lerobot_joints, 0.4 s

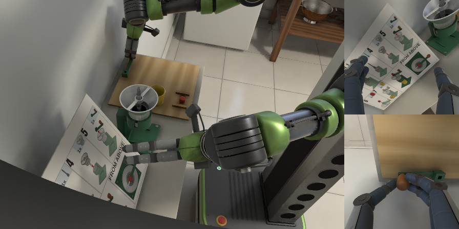R joints -6 18 62 -41 -81 -73, 592 -244 59, 14 0 -99, 2 100 0, 15, tips 0 -16 144, 12 15 146, -12 17 146. L joints 32 -13 119 34 -106 -8, 463 297 228, 79 -19 -58, -58 -52 -62, 126, tips 0 75 145, 12 -74 147, -12 -74 147. Torso joints 781. Base. Camera 444 651 782, -2 -64 -77, -100 -6 7
{"right_j1.pos": -5.7, "right_j2.pos": 18.0, "right_j3.pos": 61.8, "right_j4.pos": -41.1, "right_j5.pos": -80.5, "right_j6.pos": -72.6, "right_grip.pos": 12, "right_thumb_x.pos": 0.0, "right_thumb_y.pos": -16.4, "right_thumb_z.pos": 143.9, "right_index_x.pos": 11.5, "right_index_y.pos": 15.3, "right_index_z.pos": 145.7, "right_middle_x.pos": -11.5, "right_middle_y.pos": 16.8, "right_middle_z.pos": 145.9, "left_j1.pos": 32.3, "left_j2.pos": -13.5, "left_j3.pos": 118.6, "left_j4.pos": 33.6, "left_j5.pos": -106.1, "left_j6.pos": -8.3, "left_grip.pos": 100, "left_thumb_x.pos": 0.0, "left_thumb_y.pos": 75.2, "left_thumb_z.pos": 145.4, "left_index_x.pos": 11.5, "left_index_y.pos": -74.1, "left_index_z.pos": 146.5, "left_middle_x.pos": -11.5, "left_middle_y.pos": -74.1, "left_middle_z.pos": 146.5, "t1.pos": 781.3, "forward.pos": 0.0, "left.pos": 0.0, "turn_left.pos": 0.0}

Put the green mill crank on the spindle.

{"right_j1.pos": -12.6, "right_j2.pos": 13.7, "right_j3.pos": 78.9, "right_j4.pos": -39.1, "right_j5.pos": -88.2, "right_j6.pos": -81.1, "right_grip.pos": 1, "right_thumb_x.pos": 0.0, "right_thumb_y.pos": -4.1, "right_thumb_z.pos": 139.2, "right_index_x.pos": 11.5, "right_index_y.pos": 4.7, "right_index_z.pos": 141.8, "right_middle_x.pos": -11.5, "right_middle_y.pos": 6.4, "right_middle_z.pos": 142.8, "left_j1.pos": 32.3, "left_j2.pos": -13.5, "left_j3.pos": 118.6, "left_j4.pos": 33.6, "left_j5.pos": -106.1, "left_j6.pos": -8.3, "left_grip.pos": 100, "left_thumb_x.pos": 0.0, "left_thumb_y.pos": 75.2, "left_thumb_z.pos": 145.4, "left_index_x.pos": 11.5, "left_index_y.pos": -74.1, "left_index_z.pos": 146.5, "left_middle_x.pos": -11.5, "left_middle_y.pos": -74.1, "left_middle_z.pos": 146.5, "t1.pos": 781.3, "forward.pos": 0.0, "left.pos": 0.0, "turn_left.pos": 0.0}
